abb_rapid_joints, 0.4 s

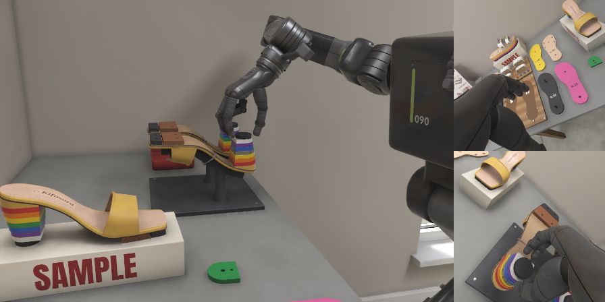R joints 132 64 -112 139 70 -75 78, 403 -218 166, 2 0 -100, 100 -1 2, 44, tips 15 18 125, 24 77 125, 6 77 126, -10 40 60, -22 40 54. L joints 119 71 -58 133 100 -107 63, 324 264 316, 0 0 -100, -100 0 0, 96, tips 15 12 123, 21 -106 124, 4 -106 125, -13 -107 122, -28 -104 102. Torso joints 216. Base. Camera 708 535 343, -32 -91 -27, -94 33 1
T_ROB_R: MoveAbsJ [131.7,64.4,-112.1,138.9,69.7,-75.2,77.8], vmax, fine, tool0;
T_ROB_R: g_MoveTo 44.5;
T_ROB_R: Set_thumb [15.3,17.6,124.6];
T_ROB_R: Set_index [23.8,77.0,125.5];
T_ROB_R: Set_middle [5.8,77.2,125.5];
T_ROB_R: Set_ring [-10.3,40.1,60.4];
T_ROB_R: Set_little [-21.7,39.9,54.0];
T_ROB_L: MoveAbsJ [119.3,70.6,-57.8,133.2,99.5,-106.8,62.7], vmax, fine, tool0;
T_ROB_L: g_MoveTo 96.0;
T_ROB_L: Set_thumb [15.1,12.0,123.1];
T_ROB_L: Set_index [21.1,-105.7,124.2];
T_ROB_L: Set_middle [4.0,-106.2,125.3];
T_ROB_L: Set_ring [-12.5,-106.9,121.5];
T_ROB_L: Set_little [-28.1,-104.4,102.2];
Set_torso [216.2];
Set_base [0.0,0.0,0.0];

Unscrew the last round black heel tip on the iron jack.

T_ROB_R: MoveAbsJ [130.7,43.9,-112.0,132.0,80.4,-100.9,129.3], vmax, fine, tool0;
T_ROB_R: g_MoveTo 32.9;
T_ROB_R: Set_thumb [15.4,23.5,124.6];
T_ROB_R: Set_index [23.6,71.8,125.4];
T_ROB_R: Set_middle [6.4,70.8,125.5];
T_ROB_R: Set_ring [-10.3,40.1,66.0];
T_ROB_R: Set_little [-20.8,39.1,59.2];
T_ROB_L: MoveAbsJ [119.6,70.5,-57.7,133.1,99.7,-107.0,62.7], vmax, fine, tool0;
Set_torso [215.0];
